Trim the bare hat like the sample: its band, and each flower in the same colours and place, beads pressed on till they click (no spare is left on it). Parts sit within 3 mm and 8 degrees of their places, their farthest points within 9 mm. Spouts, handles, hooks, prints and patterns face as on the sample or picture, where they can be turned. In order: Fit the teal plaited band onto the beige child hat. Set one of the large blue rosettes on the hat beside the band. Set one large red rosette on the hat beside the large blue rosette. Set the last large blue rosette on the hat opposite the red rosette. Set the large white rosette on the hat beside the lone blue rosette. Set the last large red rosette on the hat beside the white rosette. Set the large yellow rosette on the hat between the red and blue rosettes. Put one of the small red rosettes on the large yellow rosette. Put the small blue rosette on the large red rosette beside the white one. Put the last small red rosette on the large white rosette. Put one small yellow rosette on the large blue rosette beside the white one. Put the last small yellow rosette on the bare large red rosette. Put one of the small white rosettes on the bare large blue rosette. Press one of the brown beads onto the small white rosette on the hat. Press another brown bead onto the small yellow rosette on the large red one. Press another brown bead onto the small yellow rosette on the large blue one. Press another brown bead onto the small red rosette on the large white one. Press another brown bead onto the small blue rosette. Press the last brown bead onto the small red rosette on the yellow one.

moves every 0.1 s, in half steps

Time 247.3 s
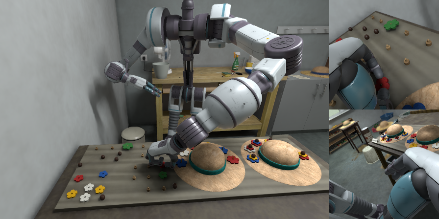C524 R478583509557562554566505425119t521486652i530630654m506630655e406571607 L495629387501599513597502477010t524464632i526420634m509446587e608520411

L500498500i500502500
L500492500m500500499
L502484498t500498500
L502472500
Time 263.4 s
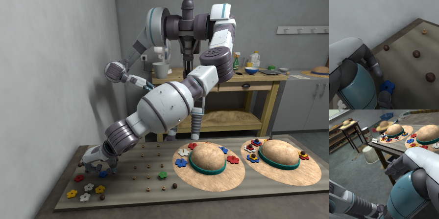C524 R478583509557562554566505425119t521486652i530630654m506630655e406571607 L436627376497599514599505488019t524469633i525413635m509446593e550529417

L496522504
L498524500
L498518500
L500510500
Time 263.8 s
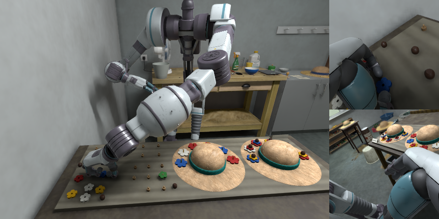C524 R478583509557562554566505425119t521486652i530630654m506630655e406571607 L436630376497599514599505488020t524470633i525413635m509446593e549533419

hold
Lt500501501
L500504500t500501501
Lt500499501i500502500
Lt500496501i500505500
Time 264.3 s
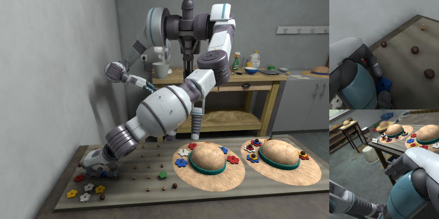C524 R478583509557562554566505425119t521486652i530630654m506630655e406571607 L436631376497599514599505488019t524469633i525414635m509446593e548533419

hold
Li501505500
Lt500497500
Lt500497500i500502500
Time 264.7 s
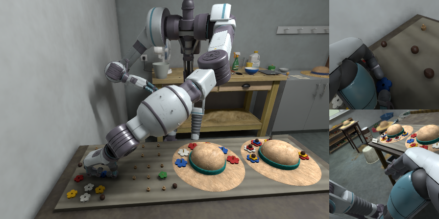C524 R478583509557562554566505425119t521486652i530630654m506630655e406571607 L437630376497599514599504488014t524467633i526419635m509446593e549533419

Lt500498500i499500500
Lt500499499i500502499m500500499
Lm500500496
Lt500498499i501503499
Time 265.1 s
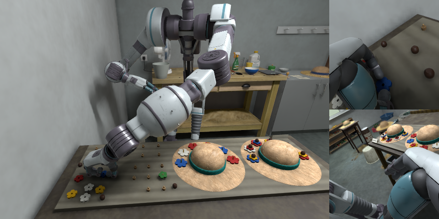C524 R478583509557562554566505425119t521486652i530630654m506630655e406571607 L436631376497599514599505488014t525467633i526420635m509445591e549533419

Lm500500496
Lm500500496
Li500502500m500500496
L498496502t500499500
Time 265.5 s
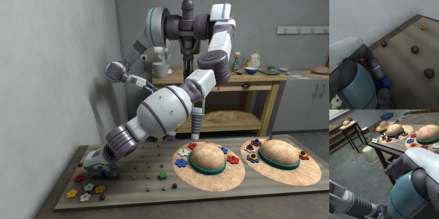C524 R478583509557562554566505425119t521486652i530630654m506630655e406571607 L436631376497599514599505488011t525465632i527423634m509445585e549533419

L498488502m500500498
L500474500t500499500
L502466500t500499500
L502474498
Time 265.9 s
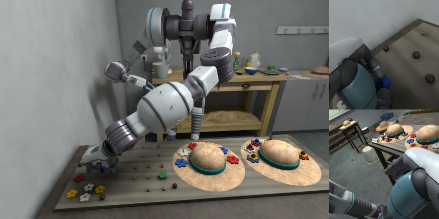C524 R478583509557562554566505425119t521486652i530630654m506630655e406571607 L436626376497599513599505488010t525464632i527423635m509445584e551530417

Lt500499500
Lm500500501
Li500499500
Lm500500502
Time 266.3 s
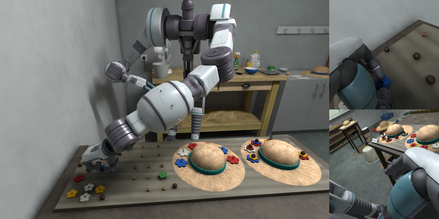C524 R478583509557562554566505425119t521486652i530630654m506630655e406571607 L436625376497599514599505488009t525463632i527422635m509445585e551529417

Lm500500503
L500500502t500501501m500500503
Lm500500503
L500500502i500499500
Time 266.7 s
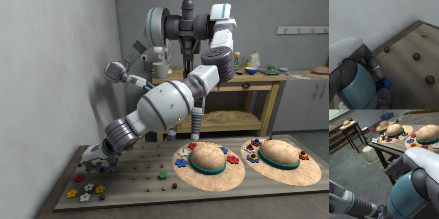C524 R478583509557562554566505425119t521486652i530630654m506630655e406571607 L436625376497599514599505488010t525464633i526422635m509446588e551529417

Lm500500502
hold
Lt500499500i500501500
Lm500500499
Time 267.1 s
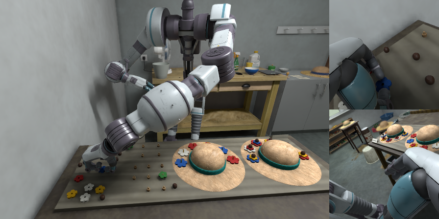C524 R478583509557562554566505425119t521486652i530630654m506630655e406571607 L436625376497599514599505488010t525464633i526421635m509446590e551529417

Lm500500498e504514504
Lm500500497e509530507
Le509538511
L500498500m500500499e509538511
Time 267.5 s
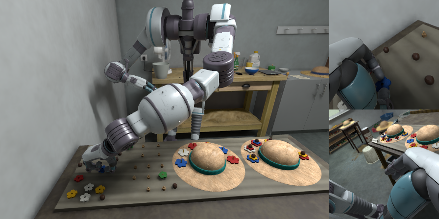C524 R478583509557562554566505425119t521486652i530630654m506630655e406571607 L436625377497599514599505488009t525463633i526422635m509445587e553534418

Lm500500501e507538514
Le505540516
Li500499500m500500502e501538516
L498500500e499538518
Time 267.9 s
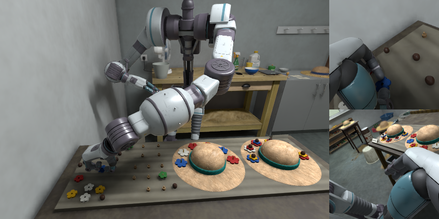C524 R478583509557562554566505425119t521486652i530630654m506630655e406571607 L436625376497599514599505488009t525463633i526422635m509446588e554541421

Lt500501500e497540518
Lm500500501e495540520
L498498500i500501500e493536521
Lt500499500m500500499e490536523
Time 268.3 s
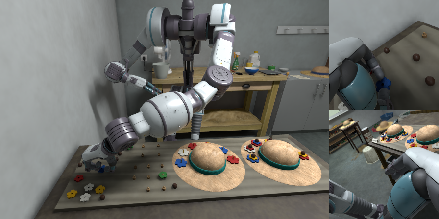C524 R478583509557562554566505425119t521486652i530630654m506630655e406571607 L436625376497599514599505488010t525464633i526421635m509446589e553549425

Le488536525
L502490502m500500498
L504468504500496500500e522514500
L527458510498490500500e562516492
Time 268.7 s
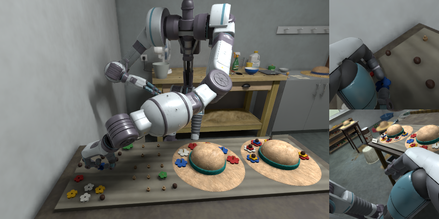C524 R478583509557562554566505425119t521486652i530630654m506630655e406571607 L437620377496599514599505490009t525463633i526422635m509446587e554554428

L558470526500486500500t500501500e604530492
L587480536500484500500m500500501
L601492543502484500500
L606498544502484500500i500499500m500500502
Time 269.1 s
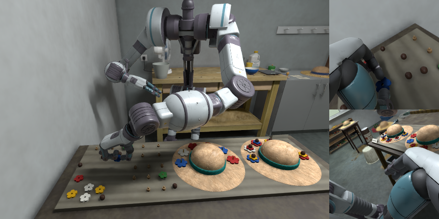C524 R478583509557562554565505425119t521486652i530630654m506630655e407571607 L451617382495599512600505500010t525464633i526422635m509446588e578561427

L603500543502484500500
L602502545502482500500
L604502545504482500500m500500501
L603502543504484500500t500499500i500501500m500500499
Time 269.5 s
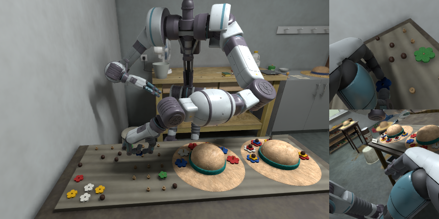C524 R478583509557562554565505425119t521486652i530630654m506630655e407571607 L475616392494599512599505514011t525464633i526421635m509446590e604566432

L603502543502484500500
L601502543502484500500m500500498e617496538
L603502543502482500500i500501500m500500498
L601500541502482500500
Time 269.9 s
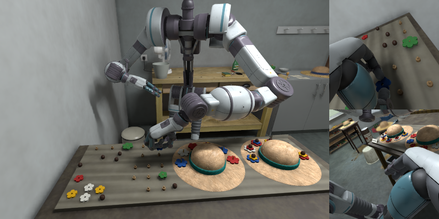C524 R478583509557562554565505425119t521486652i530630654m506630655e407571607 L495616400492599511596505526009t525463633i526422635m509446587e628565440

L601502543502484500500
L601502543502484500500
L603504543502482500500i500499500m500500501
L601506543502482500500m500500502
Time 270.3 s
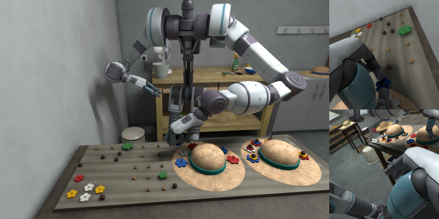C524 R478583509557562554565505425119t521486652i530630654m506630655e407571607 L514617408490599510593505536009t525463633i526422635m509446587e650562451

L599506541502484500500t500501500
L589512536500486498500m500500502
L574522529500488498500
L548522521502492500500
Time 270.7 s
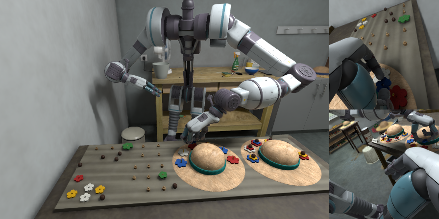C524 R478583509557562554566505425119t521486652i530630654m506630655e407571607 L532619415489599509589505546010t525464633i526421635m509446589e667554463

L523512508m500500501
hold
L500502498500500498500
L498502500t500499500i500501500m500500499
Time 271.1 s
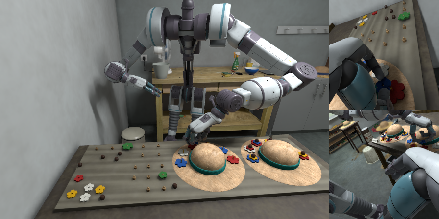C524 R478583509557562554566505425119t521486652i530630654m506630655e406571607 L535620416489599510588505548011t525464633i526421635m509446590e669553464

Lt500498499m500500498
Lm500500497
L500502504500498498500
L499506512498496494500
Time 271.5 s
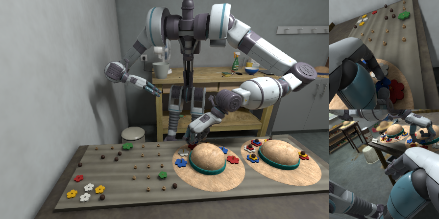C524 R478583509557562554566505425119t521486652i530630654m506630655e406571607 L535621417490599509587504548009t525463633i526422635m509446587e669553464

L497510516495494492500t500501500
L497514512493492492500m500500501
L496514502
L498514500i500499500m500500502
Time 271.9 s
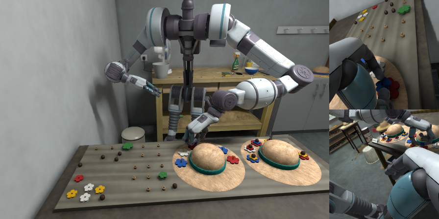C524 R478583509557562554566505425119t521486652i530630654m506630655e406571607 L534623419494600506586502552010t525464633i526422635m509446588e668557466

L498512498
L500510500
L500506500t500499500i500501500
Lm500500499
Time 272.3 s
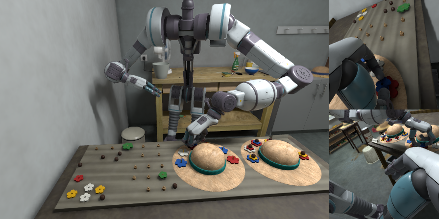C524 R478583509557562554566505425119t521486652i530630654m506630655e406571607 L534625419494600506586502552010t525464633i526421635m509446589e667558466

Lm500500498
hold
hold
Lt500501500i500499500
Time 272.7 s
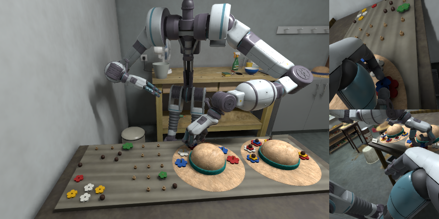C524 R478583509557562554566505425119t521486652i530630654m506630655e406571607 L534625419494600506586502552009t525463633i526422635m509446587e667558466

L502500502t499503500i499496500m500500502
Lt500506500i499493500m500500505
Lt500506502i499493500m500500505
Lt500504501
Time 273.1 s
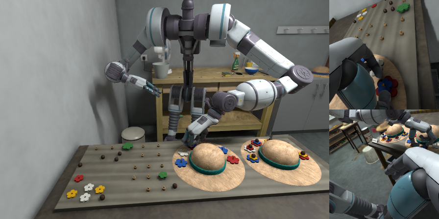C524 R478583509557562554566505425119t521486652i530630654m506630655e406571607 L534625419494600506586502552018t524469634i525415635m509446592e668557467

hold
hold
hold
L500480500
L494462498500498498500
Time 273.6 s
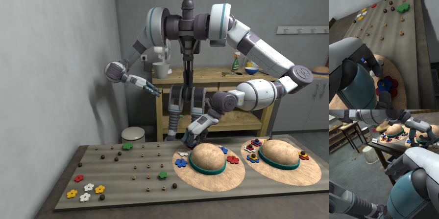C524 R478583509557562554566505425119t521486652i530630654m506630655e406571607 L534624419494600506586502552019t524470634i525414635m509446593e668557466

L467458484500490500500
L432472475500484500500
L407486463500480500500
L393492458500478500500e395570462
